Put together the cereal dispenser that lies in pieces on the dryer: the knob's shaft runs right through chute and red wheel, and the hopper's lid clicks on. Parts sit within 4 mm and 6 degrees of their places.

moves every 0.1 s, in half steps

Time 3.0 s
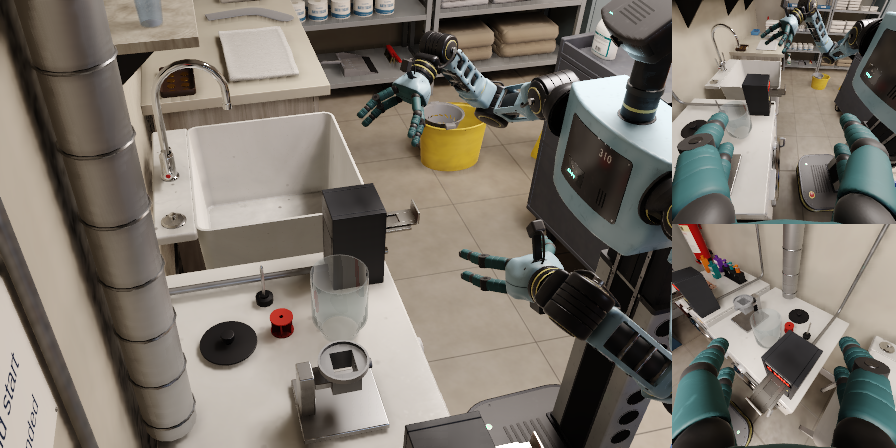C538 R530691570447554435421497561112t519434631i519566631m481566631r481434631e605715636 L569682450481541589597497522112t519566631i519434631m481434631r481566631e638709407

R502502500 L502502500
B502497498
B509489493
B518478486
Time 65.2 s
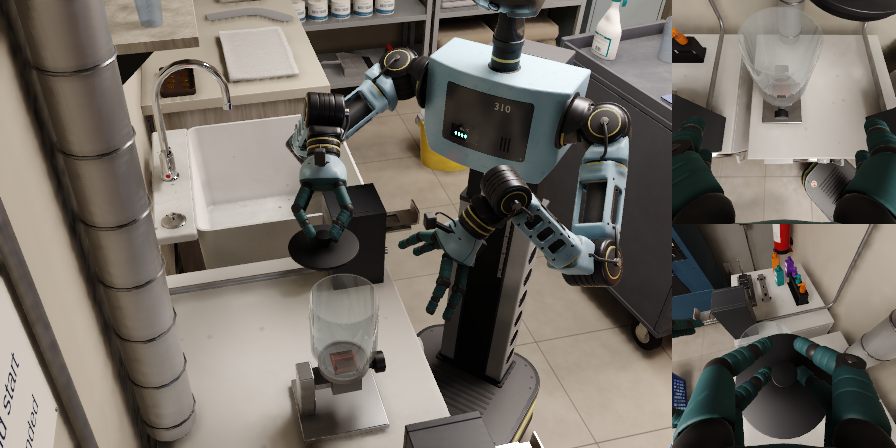C538 R498687471498565424400502504020t519482631i519518631m481520632r481480632e488703570 L539709465441580488479500598112t518585619i519417620m481415619r481585619e623718488

R572548449508504503500
R544542469506502502500m500482494r500518494
R521526488
R508512497r500518493
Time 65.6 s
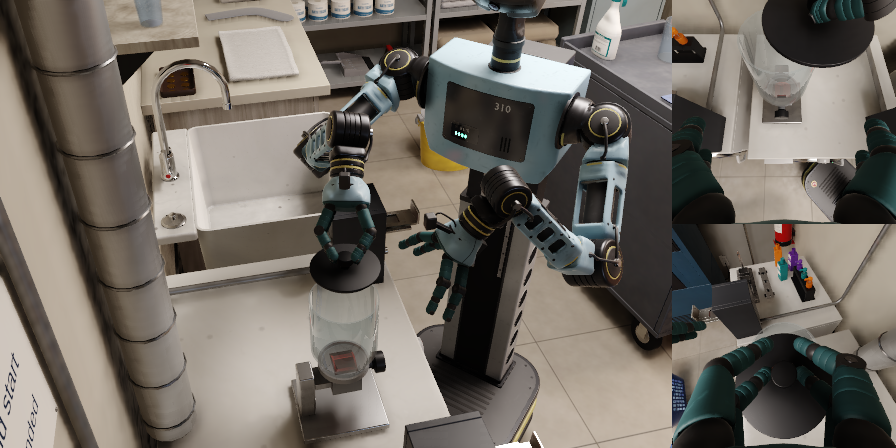C538 R505693465496568426400500505020t519482631i519518631m481520632r481480632e493703564 L539709465441580488480499598112t518585619i519417620m481415619r481585619e623718488

Rm500482493r500519493
Rm500481493
hold
Rr500520493
Rm500480492
Rr500520492
Rr500521492
Rm500479492
hold
Rr500522491
Rm500479491
Rm500478491
hold
R502502504r500523491
Rr500523490
Rm500477490
R500500504r500524490
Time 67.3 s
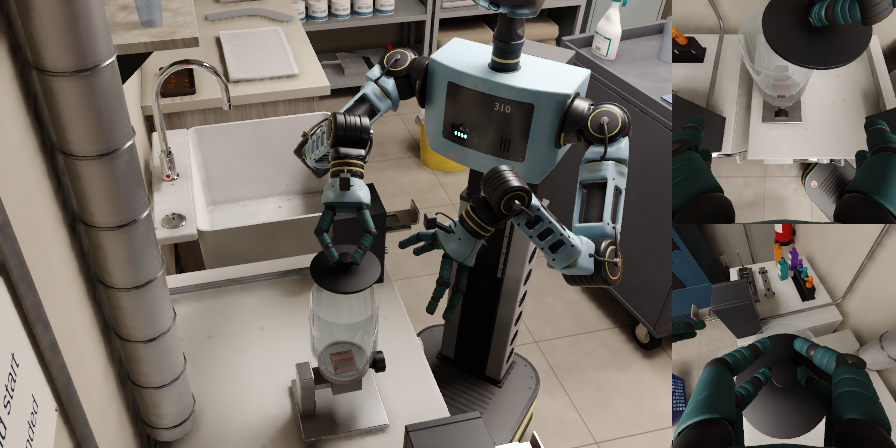C538 R505693465497568426400500505020t519482631i519518631m481520632r481480631e493703564 L539709465441580488480499598112t518585619i519417620m481415619r481585619e623718488

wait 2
R502500502m500476490r500525489
R502500500
R501502486m500476489
R500506470m500475489
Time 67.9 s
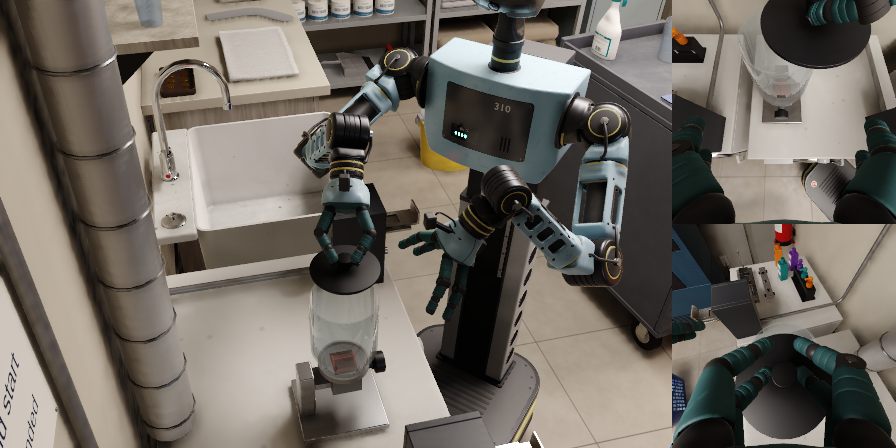C538 R505693464497568426400500505020t519482631i519518631m481519631r481480631e493703564 L539709465441580488480500598112t518585619i519417620m481415619r481585619e623718488

R500508454r500526489
R498510448
R500512454r500526488
R500514468
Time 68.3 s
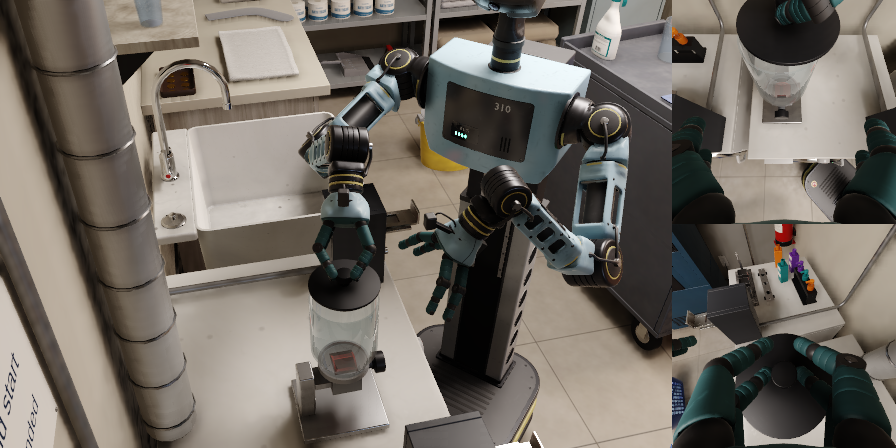C538 R504695456497568427400500505020t519482631i519518631m481519631r481480631e496700560 L539709465441580488479500598112t518585619i519417620m481415619r481585619e623718488

R501516482m500474488r500527488
R500518494
R500520500
R500520502e506514500
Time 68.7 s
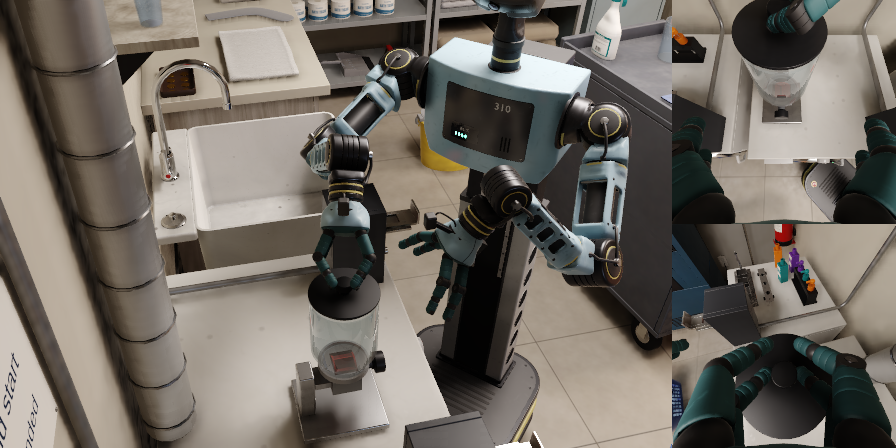C538 R504698454497568426400500505020t519482631i519518631m481519631r481480631e497700559 L539709465441580488480500598112t518585619i519417620m481415619r481585619e623718488

R502520502m500473488r500528487
R502518502
Rm500473487
hold
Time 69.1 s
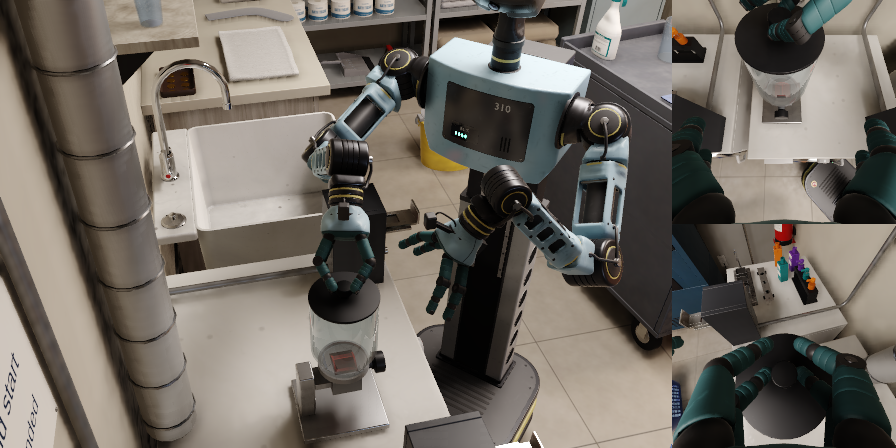C538 R504700454497567426400500505020t519482631i519518631m481519631r481481631e497703560 L539708465441580488480500598112t518585619i519417620m481415619r481585619e623718488

Rm500472487r500529487
hold
Rr500529486
hold
Rm500471486r500530486
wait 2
R500512502
R500520502r500531485
R500524502m500470485
R500530502
